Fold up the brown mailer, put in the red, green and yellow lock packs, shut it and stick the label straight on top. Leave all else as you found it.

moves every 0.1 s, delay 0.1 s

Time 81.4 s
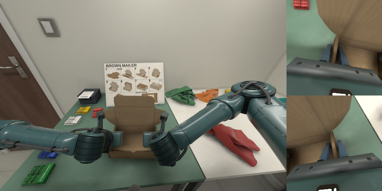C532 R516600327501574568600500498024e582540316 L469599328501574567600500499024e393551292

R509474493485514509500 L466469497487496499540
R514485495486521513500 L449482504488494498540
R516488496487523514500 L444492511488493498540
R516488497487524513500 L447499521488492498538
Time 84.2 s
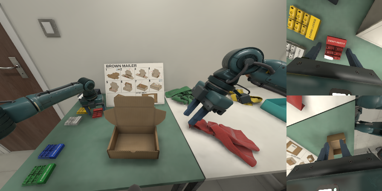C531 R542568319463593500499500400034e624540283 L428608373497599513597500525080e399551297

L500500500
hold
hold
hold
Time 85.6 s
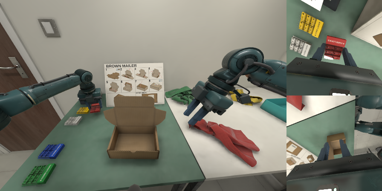C532 R542568319463593500499500400034e624540283 L428597373497599513597500525055e399545297

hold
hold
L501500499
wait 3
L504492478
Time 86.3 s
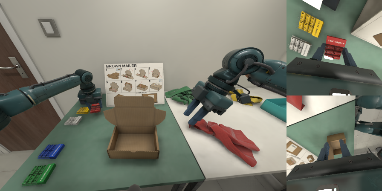C532 R542568319463593500499500400034e624540283 L428597373497599513597500525055e399545297

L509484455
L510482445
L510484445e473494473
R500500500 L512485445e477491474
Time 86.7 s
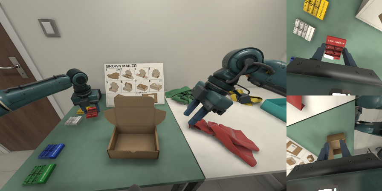C531 R542568319463593500499500400034e624540283 L431592355496599514597500525055e389544289

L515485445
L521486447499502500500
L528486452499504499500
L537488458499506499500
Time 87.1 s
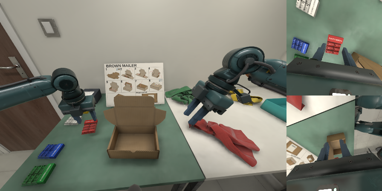C531 R542567319463593500499500400034e624539283 L439585332496599514597500523050e382541280

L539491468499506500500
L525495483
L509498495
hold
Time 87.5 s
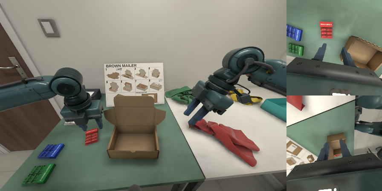C532 R542567319463593500499500400034e624539283 L451582321497599514598500517049e384539283

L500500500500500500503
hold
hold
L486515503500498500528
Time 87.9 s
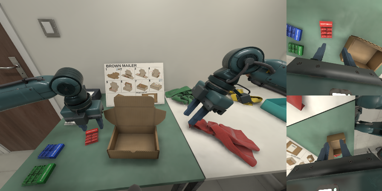C532 R542567319463593500499500400034e624539283 L451582321497599514598500517052e385539283

L473530508500494500500
L471536516500486500500
L477533522500481500500
L488520516500487500500
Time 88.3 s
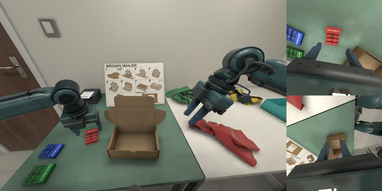C531 R542567319463593500499500400034e624539283 L442594326495599513595500531080e381544279

L496507506500495500500
hold
hold
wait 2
L500499500
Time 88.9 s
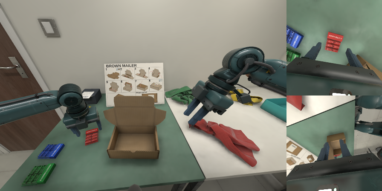C532 R542567319463593500499500400034e624539283 L439597329494599513592500539080e381546279

L500498500
hold
hold
hold
L498511501500502500500
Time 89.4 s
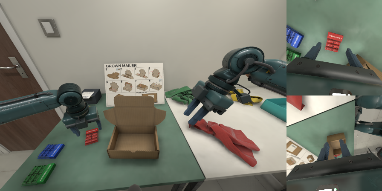C532 R542567319463593500499500400034e624539283 L439597329494599513592500539080e381546279

L496521503500504500500
L496525503500503500500
L498522503
L499513502
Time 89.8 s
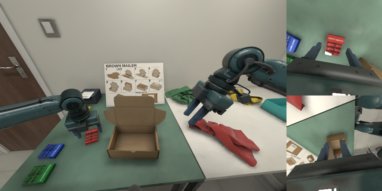C532 R542567319463593500499500400034e624539283 L438604330495599513593500536080e380549278

hold
L500501500
L500500500500500500471
hold
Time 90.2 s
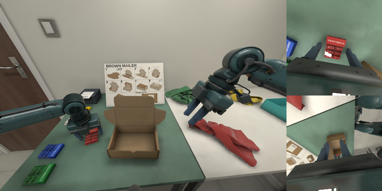C531 R542567319463593500499500400034e624539283 L438607331495599513593500536080e380550278

hold
hold
hold
hold
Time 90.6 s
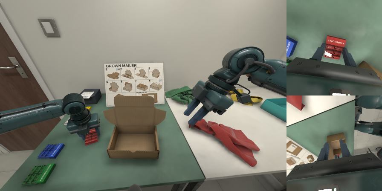C532 R542567319463593500499500400034e624539283 L438607331495599513593500536055e380550278

L500499500
L501493500500500500494
L501486500e499490500
L500477500e499487500
L500473500
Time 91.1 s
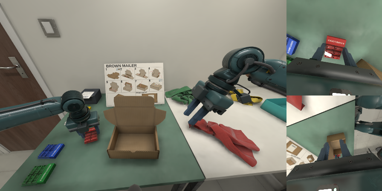C532 R542567319463593500499500400034e624539283 L438603331495599513593500536055e380549278

L500482500
L500493500
hold
hold
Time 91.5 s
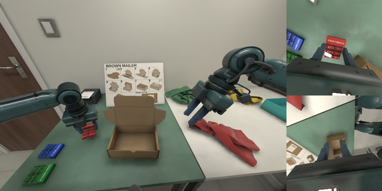C532 R542567319463593500499500400034e624539283 L438596331495599513593500536055e380545278

hold
hold
L500501500
hold
L499501500
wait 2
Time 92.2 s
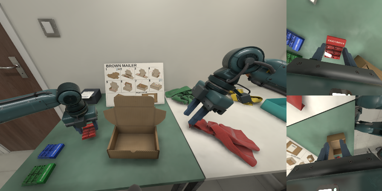C532 R542567319463593500499500400034e624539283 L438597331495599513593500536055e380545278

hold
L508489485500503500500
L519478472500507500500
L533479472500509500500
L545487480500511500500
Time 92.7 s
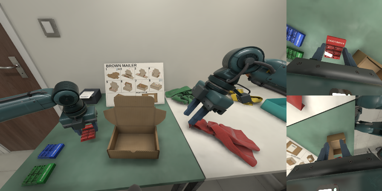C531 R542567319463593500499500400034e624539283 L442592325495599514595500531055e380544278

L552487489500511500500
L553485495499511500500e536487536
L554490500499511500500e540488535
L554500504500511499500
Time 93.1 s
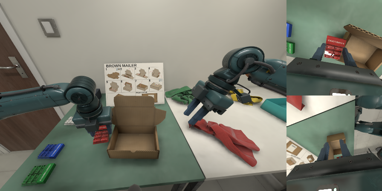C531 R542567319463593500499500400034e624539283 L462586319497599514599501515055e392540291

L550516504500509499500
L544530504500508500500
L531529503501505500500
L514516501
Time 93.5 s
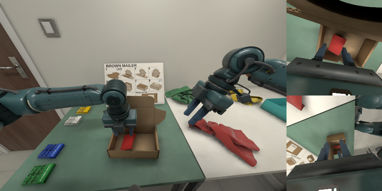C532 R542567319463593500499500400034e624539283 L484592320499599513600501501049e410542303

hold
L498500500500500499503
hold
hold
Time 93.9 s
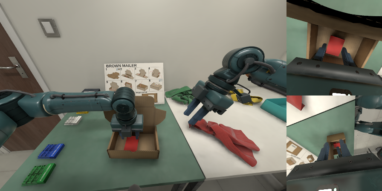C531 R542567319463593500499500400034e624539283 L488596321500599514600500499050e413544305

L483485494500500500540
L465471488499499500540
L453476484498498500537
L447490483496498500500
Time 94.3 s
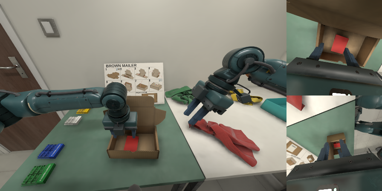C532 R542567319463593500499500400034e624539283 L480589318500599514600500500070e405541301

L444500482496498500500
L444504481496497500500
L445507480496497500500
L446509481496497500500
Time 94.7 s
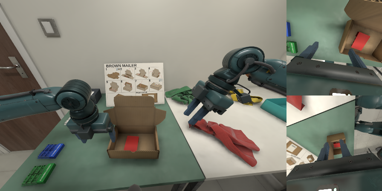C531 R542567319463593500499500400034e624539283 L457588310500600509600500503098e385543284

L446510480496497500500
L446510480496498500500
L446511479496498500500
L446511480497497500500
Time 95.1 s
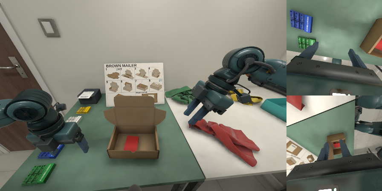C532 R542567319463593500499500400034e624539283 L433592302501600503600499507098e370546259

L446511480498498501500
L450511482
L469507489
L489502496
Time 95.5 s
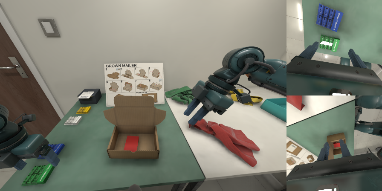C531 R542567319463593500499500400034e624539283 L410597294501600500600499510098e366546232

L499500500
hold
L501502500
L502512499
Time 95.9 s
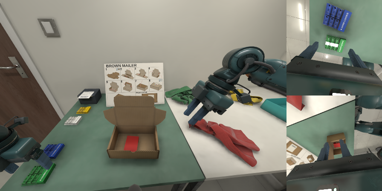C531 R542567319463593500499500400034e624539283 L407597293500600500600500510098e366545229

L503523498500499500500
L502526498
L501522499
L500513500
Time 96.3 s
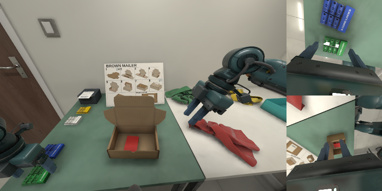C532 R542567319463593500499500400034e624539283 L408605292500600500599500511098e366546229

hold
hold
L500500500500500500472
hold
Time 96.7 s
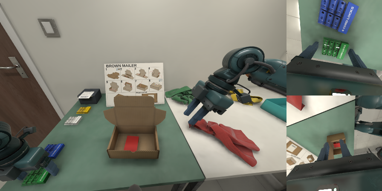C531 R542567319463593500499500400034e624539283 L408608292500600500599500511098e366546230

hold
hold
hold
L500500500500500500494
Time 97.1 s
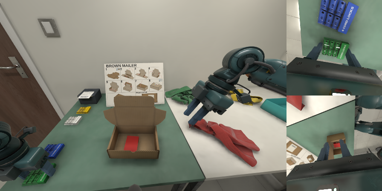C532 R542567319463593500499500400034e624539283 L408608292500600500599500511074e366546230

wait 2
L500499500
L500493500
L500486501
L500478501
L500473500
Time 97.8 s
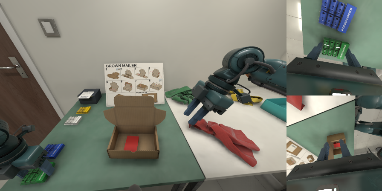C531 R542567319463593500499500400034e624539283 L408605292500600500599500511073e366546229

L500481499
hold
hold
hold
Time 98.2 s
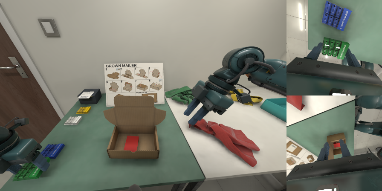C532 R542567319463593500499500400034e624539283 L408598292500600500599500511073e367545229

L522494513500502500500
Re500500499 L544487524500504500500e502501560
L555485527499505500500
L556485523500505500500
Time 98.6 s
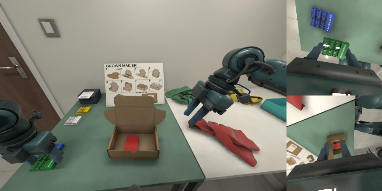C532 R542567319463593500499500400034e624539283 L420594298500600500600500507073e367546241

L558488518500505499500
L560489516500504499500
L560490516e535491561
L560491516501501500500
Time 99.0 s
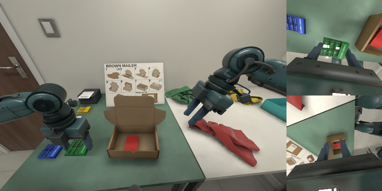C532 R542567319463593500499500400034e624539283 L446589306500600499600500500073e376545272

L559493516
L559496517
L558504518
L556513518
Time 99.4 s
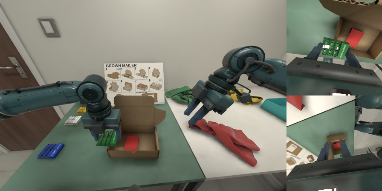C532 R542567319463593500499500400034e624539283 L471586313499600500600501500073e396541295

L547529512e543512524
L536541506e531517516
L519537502
L505524501500501499513
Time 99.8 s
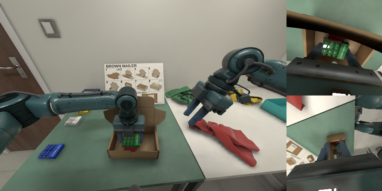C531 R542568319463593500499500400034e624539283 L490600317499600500600501500073e415545306

L499510500
hold
L500501500
L500498500
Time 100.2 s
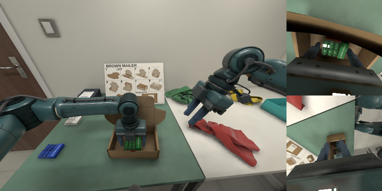C532 R542567319463593500499500400034e624539283 L490604318500600500600500499086e416549306

L500487500
L499473500
L497464499
L491462497500500500512
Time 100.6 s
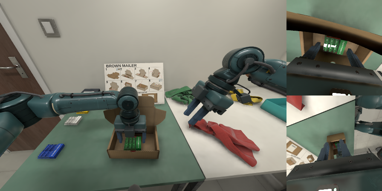C532 R542567319463593500499500400034e624539283 L490596317500600500600500499086e415546306

L472472498
L452484501
L443491505e453498472
L442494508e456499469
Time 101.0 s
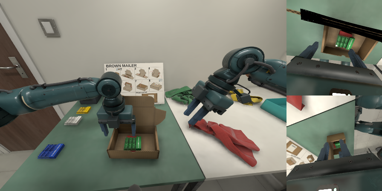C532 R542567319463593500499500400034e624539283 L476585317501600500600499499098e405541301

L444496513e462499469
L445497517e469501471
L446499523501499501500
L449502528502499501500
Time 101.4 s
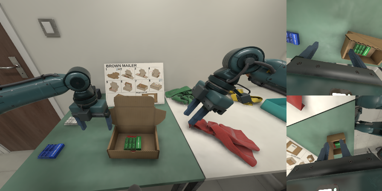C531 R542567319463593500499500400034e624539283 L451583324501600500600499499098e388541288

L453505533504499501500
L457507537506498501500
L461510542507497500500
L465512546507498500500
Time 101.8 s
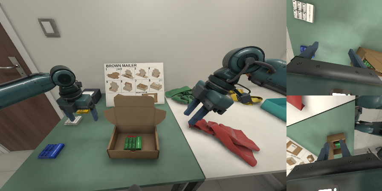C531 R542567319463593500499500400034e624539283 L431586338500600506600500502098e382543280

L468514548506498501500e507502509
L471514549504499501500
L471514549503500501500
L469514548
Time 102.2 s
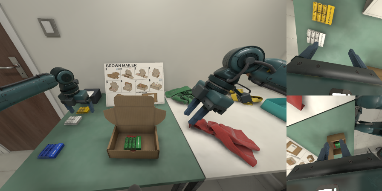C531 R542567319463593500499500400034e624539283 L417591359500599513600500504098e384545283

L468512544
L469510540
L479507528
L492503513
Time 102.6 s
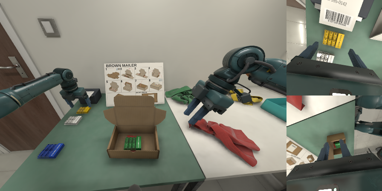C532 R542567319463593501499500400034e624539283 L403596376500599513600499504098e394547293

hold
hold
hold
hold
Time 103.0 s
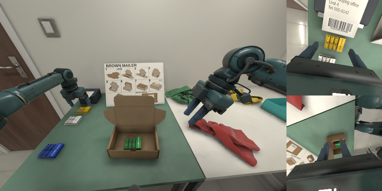C532 R542567319463593500499500400034e624539283 L403597378500599514600500504098e397547296

hold
L501500500
hold
hold
L500512501500499500500
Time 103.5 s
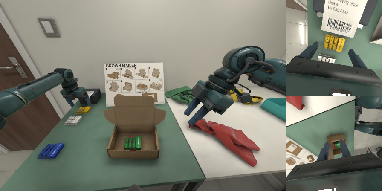C532 R542567319463593500499500400034e624539283 L403597378500599514600500504098e397547296

L501523503
L501527504
L501522503
L500513501
